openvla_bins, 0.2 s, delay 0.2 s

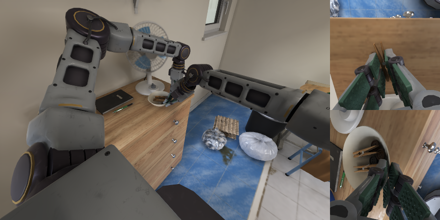R 21 -44 634, -45 36 82, 61 79 -2, 6. L 64 -123 769, -6 74 67, -43 58 -69, 11. Camera 455, 0 -77 -64

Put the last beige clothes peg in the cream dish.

128 128 128 128 128 128 0 128 127 127 128 128 128 0
